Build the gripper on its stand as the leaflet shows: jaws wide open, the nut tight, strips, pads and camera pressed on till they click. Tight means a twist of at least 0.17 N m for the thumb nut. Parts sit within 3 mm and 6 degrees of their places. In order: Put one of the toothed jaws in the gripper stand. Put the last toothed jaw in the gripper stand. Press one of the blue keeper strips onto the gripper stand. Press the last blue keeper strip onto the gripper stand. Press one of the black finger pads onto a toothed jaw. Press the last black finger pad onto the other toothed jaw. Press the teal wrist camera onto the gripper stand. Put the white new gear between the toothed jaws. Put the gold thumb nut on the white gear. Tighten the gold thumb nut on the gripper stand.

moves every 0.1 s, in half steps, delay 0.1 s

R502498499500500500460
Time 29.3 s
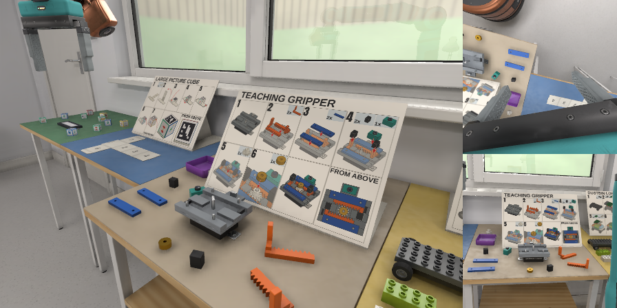C521 R410509403500600500402500522110

R517504490502500500460
R538516479504500499460
R569532464509500498460
R593544452511500497476
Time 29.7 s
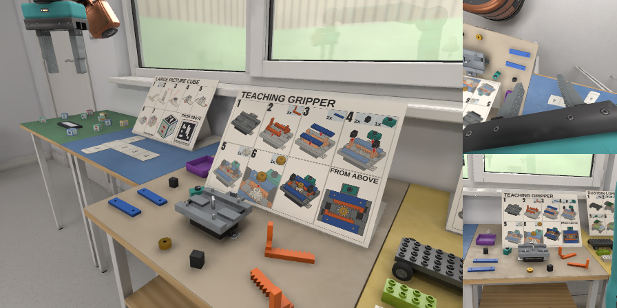C521 R413510402500600501402500522049

R609554445513500497500
R618558442516500496500
R621560440516502496500
R621560438516502496500
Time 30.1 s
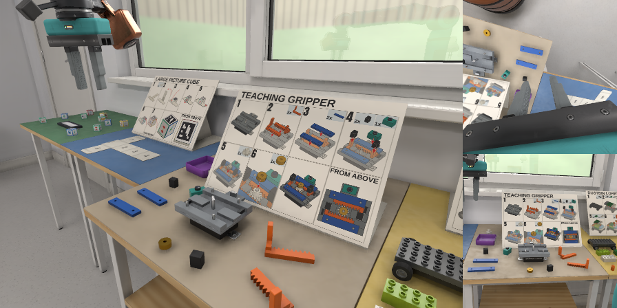C521 R430519394502600508402500522036

R619560438516502496500
R619560438516500496500
R621560438514500495500
R621560438514500495500
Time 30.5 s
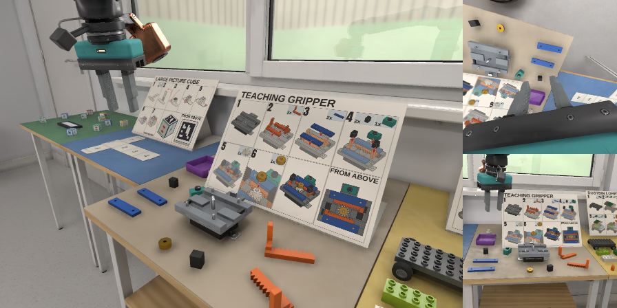C521 R448529385503599516403500523036

R621560440514500495500
R621560440516500496500
R621560440516502496500
R621560438516502496500
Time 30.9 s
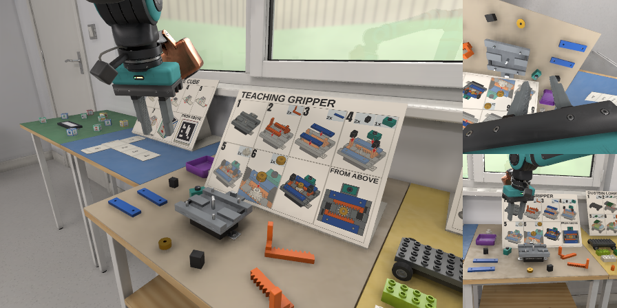C521 R467538376505597523403499523036

R619560438514502495500
R619560438514500493500
R619560440514500493500
R621560440514500493500
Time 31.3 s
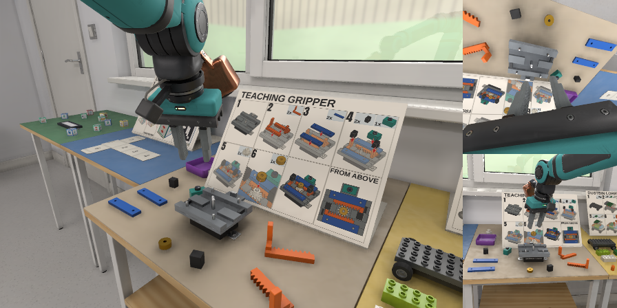C521 R485548366506595531403499523036

R621560440514502495500
R621560440514502495500
R613556444514502495500
R602552450514502495500
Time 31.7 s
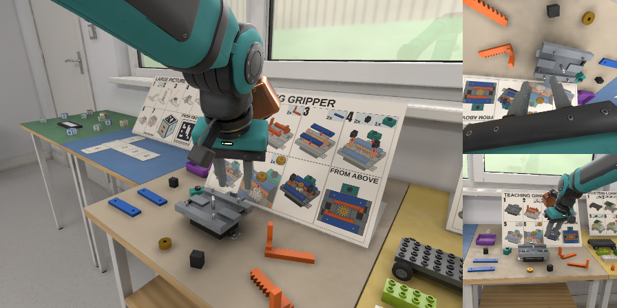C521 R504558357508592538403499523036

R579550465
R554554481
R530544495503500497500
R515530500
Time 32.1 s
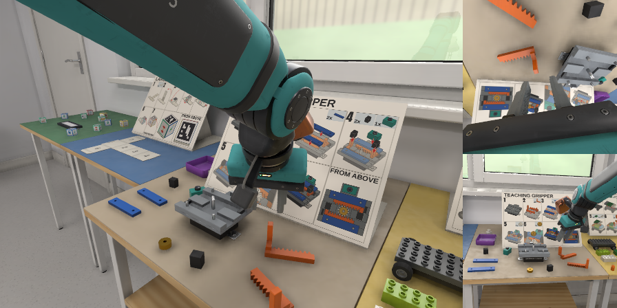C521 R516566352510590542403499524036

hold
hold
R500498500
hold
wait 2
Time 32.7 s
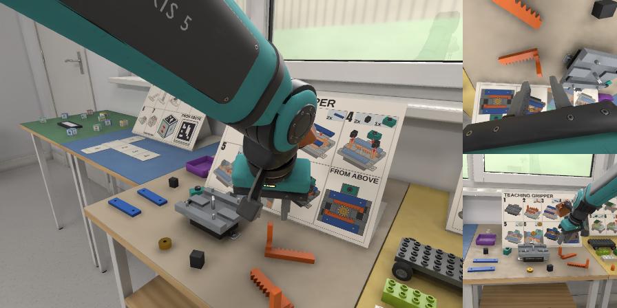C521 R517569352511590543403500524036

hold
R499496498
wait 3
R500500500
R501518504
R502540509500500502500
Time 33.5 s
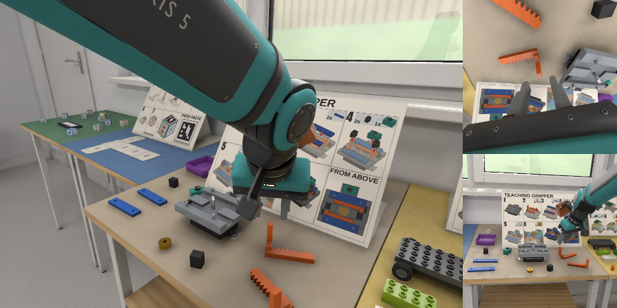C521 R517569352511590543403500524036

R503558513
R504564516
R503550513
R502534509
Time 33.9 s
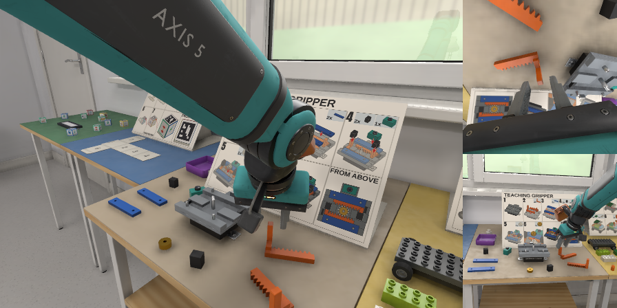C521 R518576354510590543403499524036

hold
hold
hold
hold
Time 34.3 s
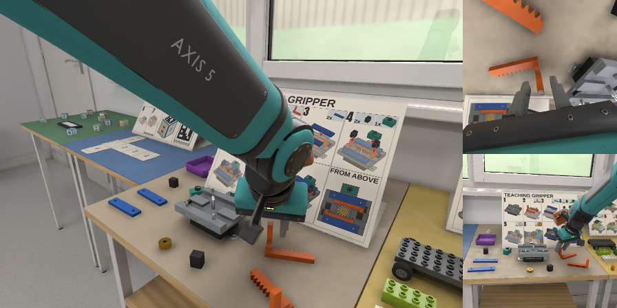C521 R518580355510590543403499524036

R499498498500500500464
hold
hold
hold
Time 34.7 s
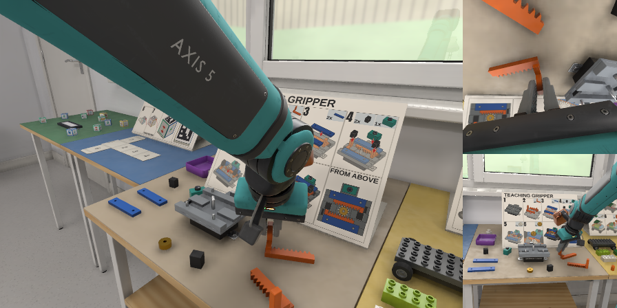C521 R518581355510590543403499524009

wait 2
R500472500500502500500
R498446501500504500500
R490420508500508500500
R478412515500510500500
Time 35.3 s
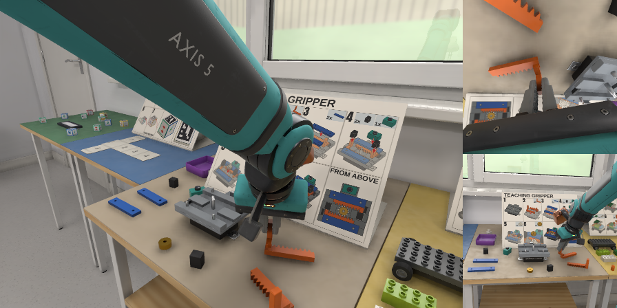C521 R518578356510590542403499524009

R460420527500516500500
R440434540500522500500
R420450554500530500500
R405458566500534500500
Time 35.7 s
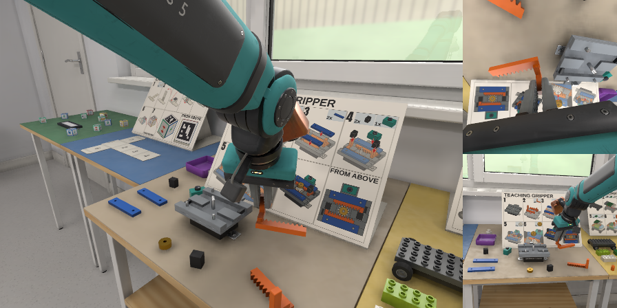C521 R513566359513590541405500532009

R397464573500536500500
R394464576502538500500
R395468572502536500500
R402472568502534500500
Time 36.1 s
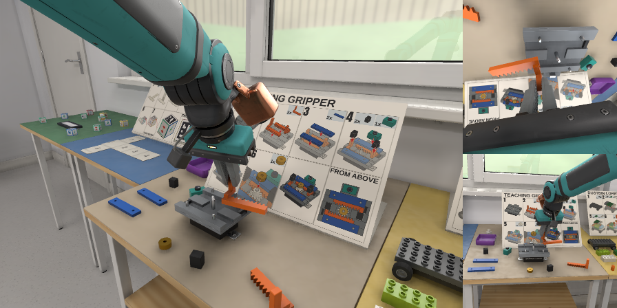C521 R498560370521590537413500549009

R420488554502528500500
R440508540500520500500
R462532525500512500500
R478546513500508502500
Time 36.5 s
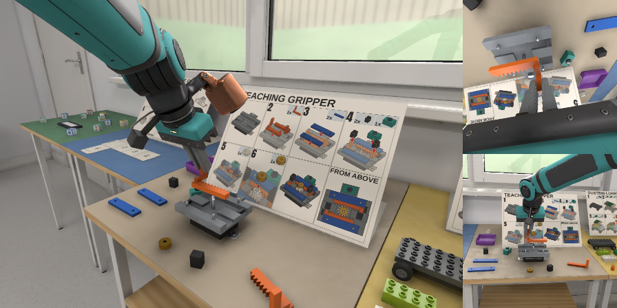C521 R485557379528590534422500563009

R488540505
hold
hold
hold
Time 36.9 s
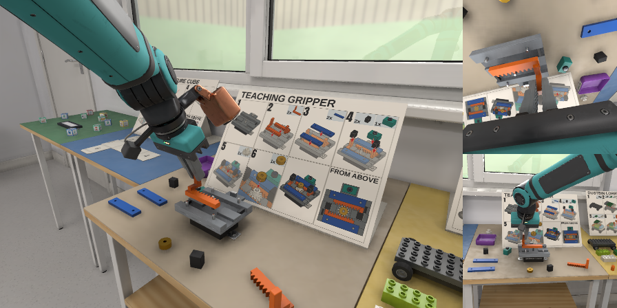C521 R482563381528590533424500565009

hold
R501510496500498498500
R501520496
R501526496
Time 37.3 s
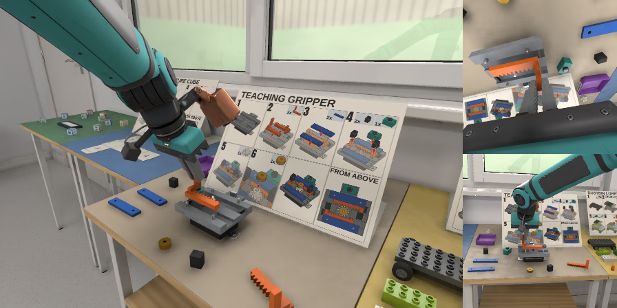C521 R482564381528590533424500565009

R500522498
R499512496
R499506496
R499504496
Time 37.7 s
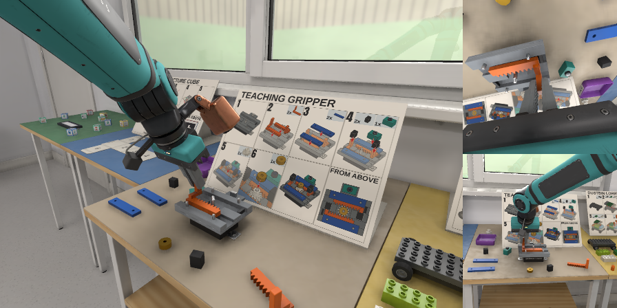C521 R482568381528590533424500565009

R499506498
R500510500
R500510500
hold
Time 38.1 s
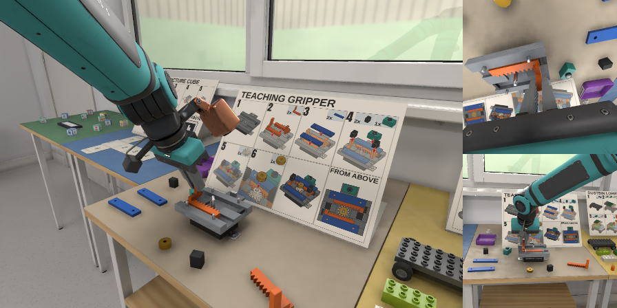C521 R482569381528590533424500565009

hold
R500500498
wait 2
R500500498502500500514
R500500498500500500513
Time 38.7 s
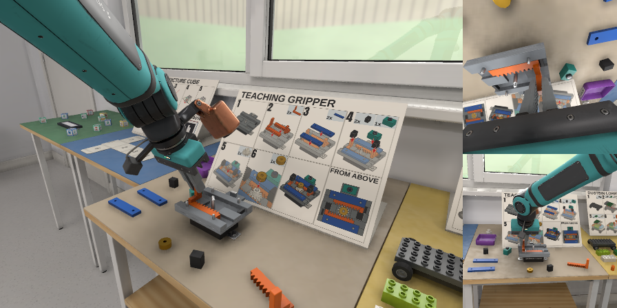C521 R482570381529590533424500565009

hold
R499498498500500500500
R495484495
R489462485500498500500
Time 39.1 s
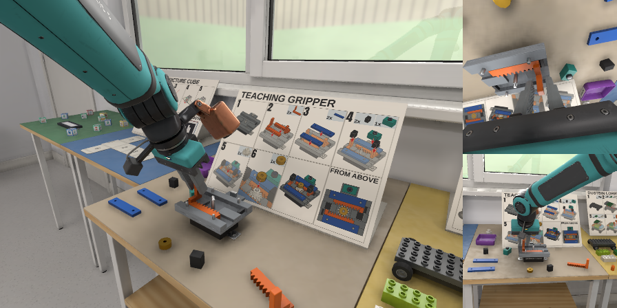C521 R482570381529590533424500565022

R489446472500492500500
R492442459498486500500
R506454446498478500500
R523470434496470499500
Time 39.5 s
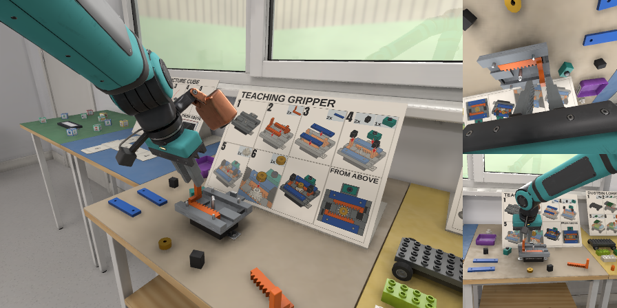C521 R481563376527590534421501561022

R538486423496462499500
R547496415496456499500
R551500412497452497518
R552502410499450498500
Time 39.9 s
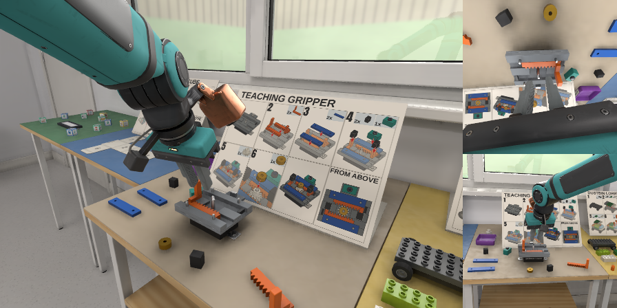C521 R486561365520591537410502544022

R552502410498450500500
R552504410498450501500
R551504412498450501500
R551504412498450501500
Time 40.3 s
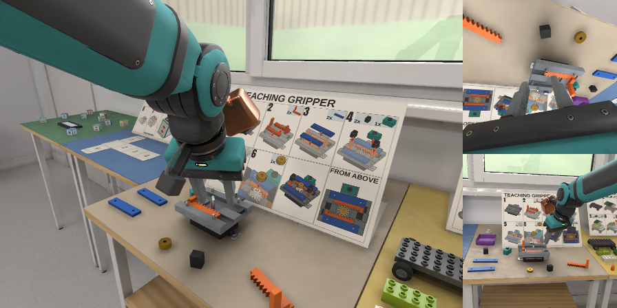C521 R494562351510591540402502519040

R550504412498448501500
R550504410498448501500
R550502410498450501500
R552504410498450501500
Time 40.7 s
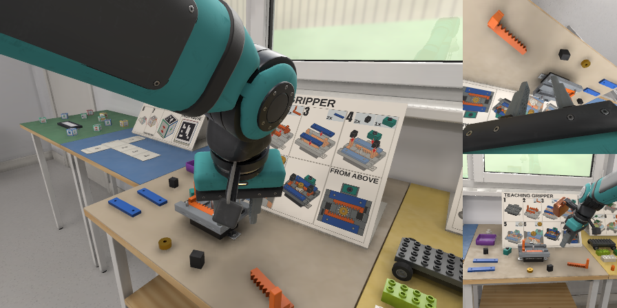C521 R502563337497592540400501491040

R552504408496450501500
R552504408496450501500
R549506413494452500500
R544508425496458499500
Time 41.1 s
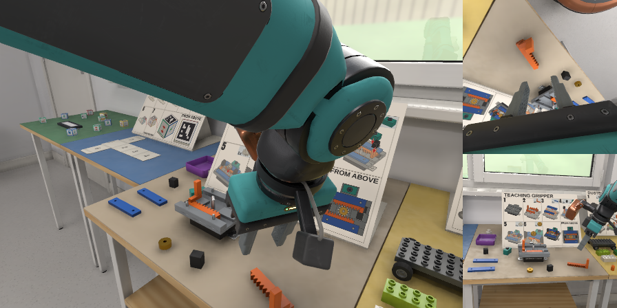C521 R510563324487592537406500465040

R533518442496468499500
R520530464496478499500
R509534482
hold
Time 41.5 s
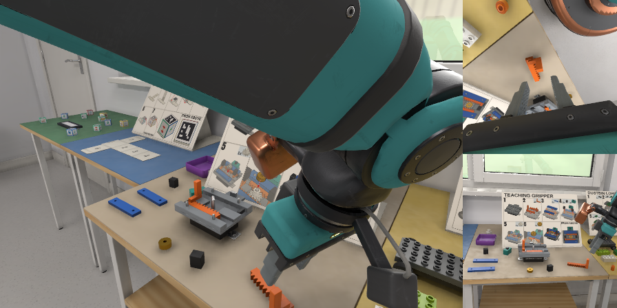C521 R515566315481592533414500450040

hold
R499502498
hold
hold
hold
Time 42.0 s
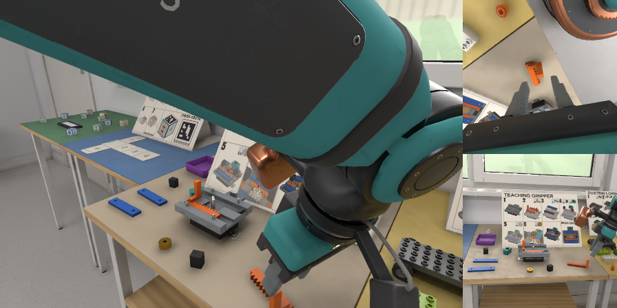C521 R515569315480593532414500449040

R498520501
R492540506
R491560510
R489564512
R491550510
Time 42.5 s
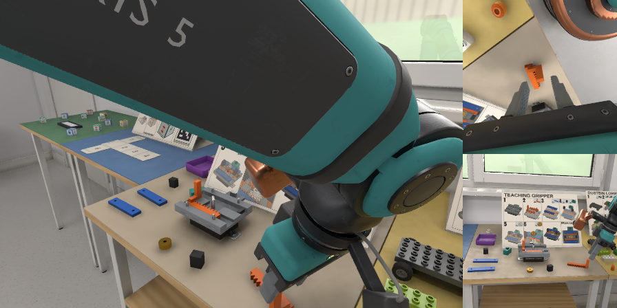C521 R515574316480593532414500449040

R494534507
hold
hold
hold
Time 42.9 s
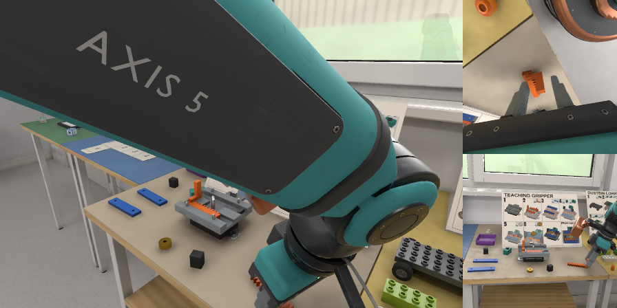C521 R514581317480593532414500448040

hold
R499498498500498500460
hold
hold
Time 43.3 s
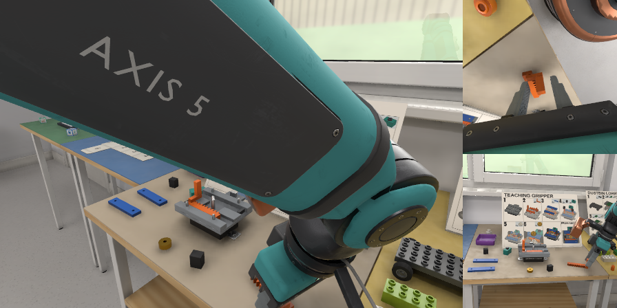C521 R514581317481593532414500448027

hold
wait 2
R500470500
R498442501500498500500
R495418513500496500500
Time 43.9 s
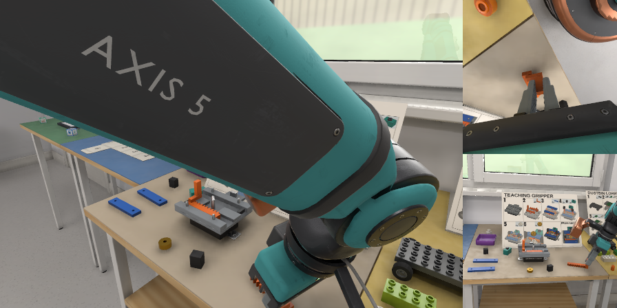C521 R513580317480593532415500448013

R488412530500492500500
R481422557500488500500
R475438582502484500500
R466452607502480500500
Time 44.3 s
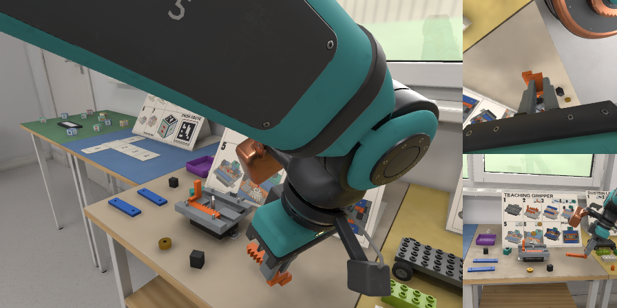C521 R512568321480593531416500445013

R462462624502476500500
R457466634502476500500
R456468637502476500500
R457470636503476503500
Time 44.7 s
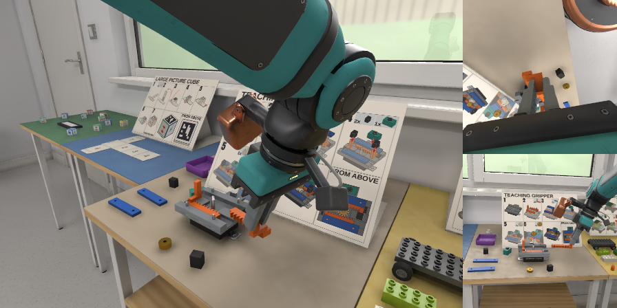C521 R507561338477593528423500436013

R459474628503476503500
R467492605501480502500
R474512578502486500500
R483536549502492500500
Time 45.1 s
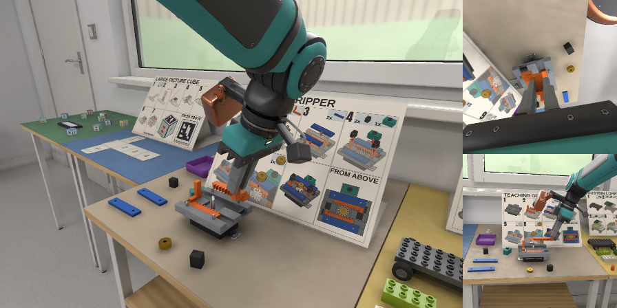C521 R501557359473593525432500427013

R491550527
R495542511
R497526503
hold
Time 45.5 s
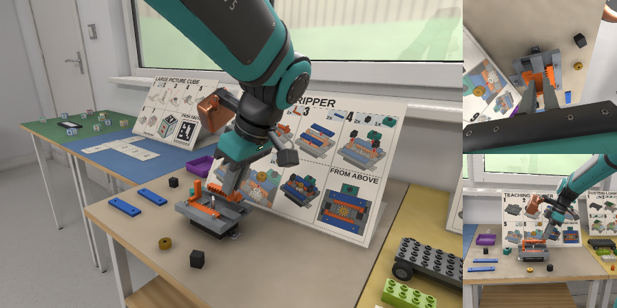C521 R499564365472593524435500424013

hold
hold
R500506500
R499512498
R499516498
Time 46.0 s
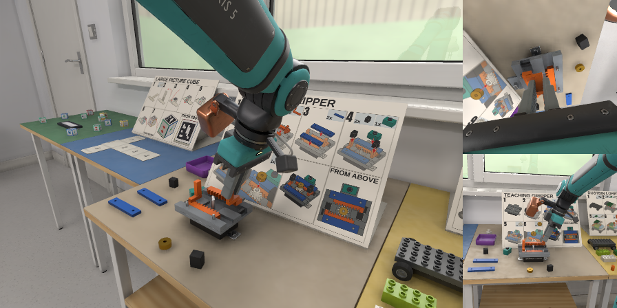C521 R499565365472593525435500424013

R499514498
R500510500
hold
R500506500
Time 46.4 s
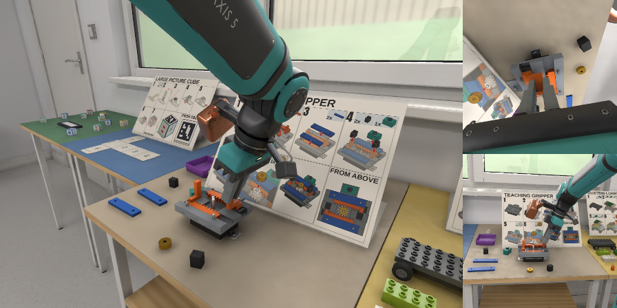C521 R499568365472593524435500424013

R500508500
R500510500
R500510500
hold
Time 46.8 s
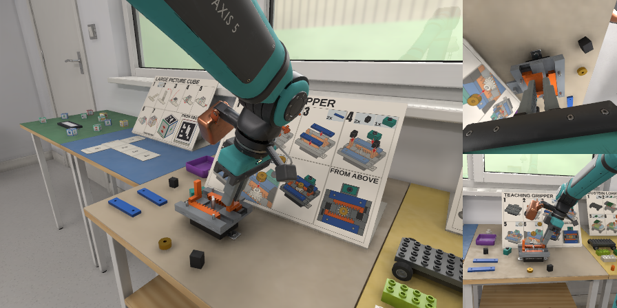C521 R499569365471593524435500424013

R499504498
hold
hold
R500500498500500500514
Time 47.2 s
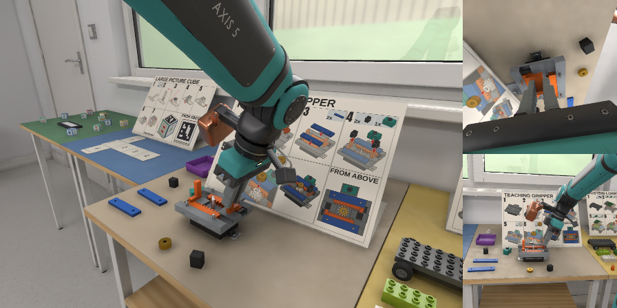C521 R499570365472593525435500424013

R500500498500500500513
hold
hold
R498492500
R496472499
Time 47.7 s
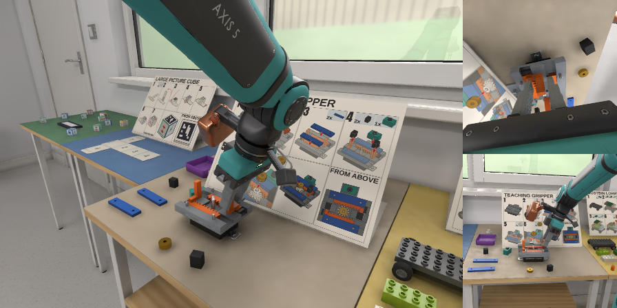C521 R499571365472593525435500424026

R494448500
R483436504
R466438510500498502500
R439456521501498502500
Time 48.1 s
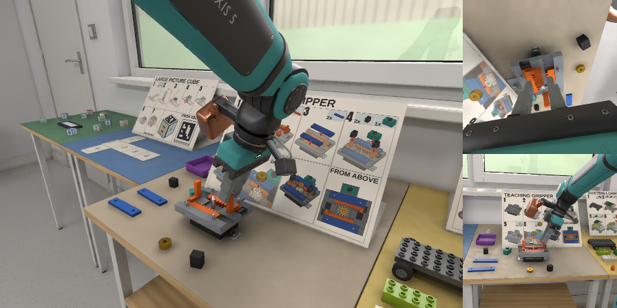C521 R498565366472593525435500424026

R415474532503498505500
R391488540503498505500
R375494544505498505524
R364498548505496505500
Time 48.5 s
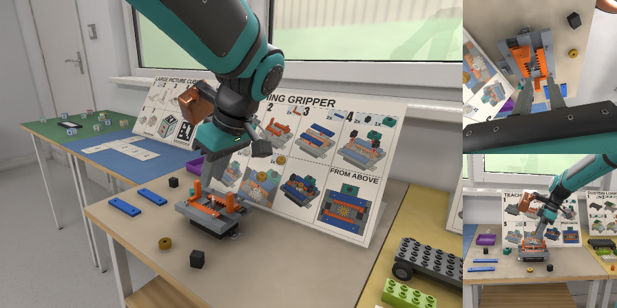C521 R487560370470592525436500424026

R360500549505496505500
R360500549506496508500
R360502549
R364508548506498508500
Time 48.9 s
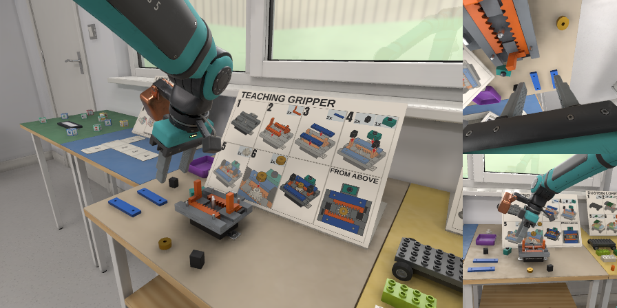C521 R466560378468591526437500422050

R373518546
R390540544505498505500
R410560539505498505500
R432574532
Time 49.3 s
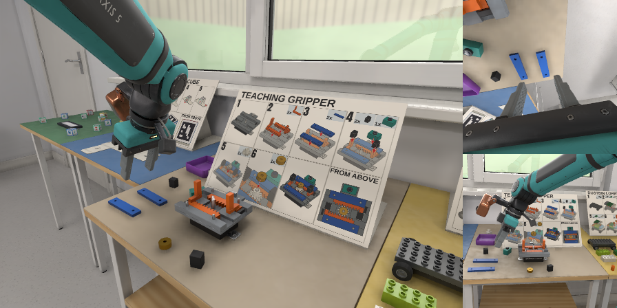C521 R446562385465590528438500422050

R455576523
R474556514
hold
hold
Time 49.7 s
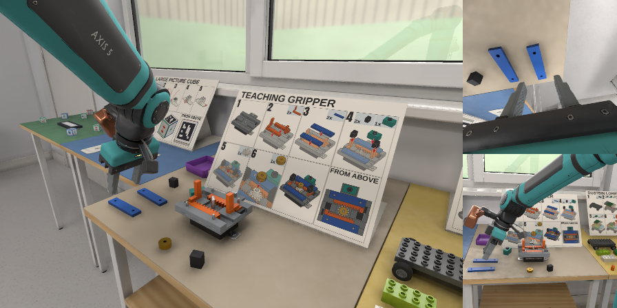C521 R437574390464589529438500421050

hold
hold
R495520503
R490540508
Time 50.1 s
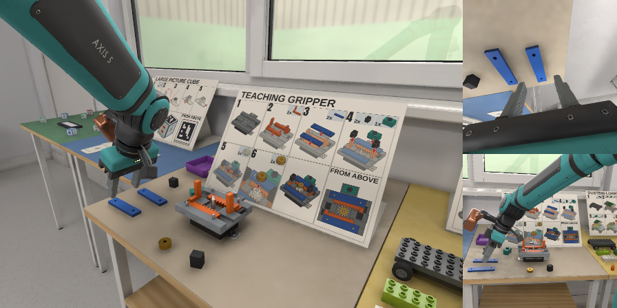C521 R437575390463588529438500421050

R484560513500500502500
R482564512
R485550509
R490532506
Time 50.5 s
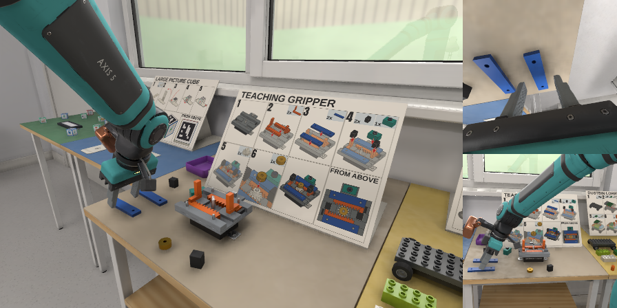C521 R435584392463588529438499421050

R495514503
hold
hold
hold
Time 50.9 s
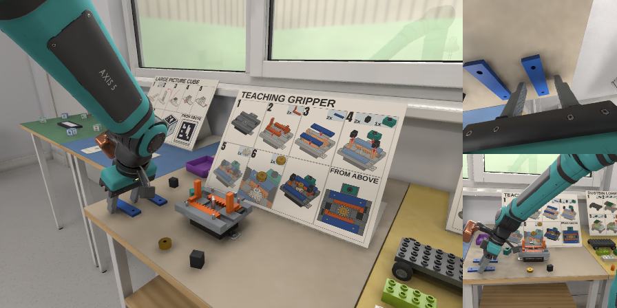C521 R434587393463588529438499421050

R500498498500500500460
R500498498500500500460
R500498498500500500465
hold
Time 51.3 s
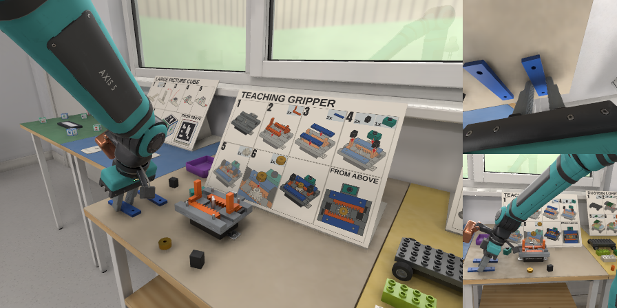C521 R434587393463588529438499421023

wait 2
R502470499
R505444495
R519424490
R534422480
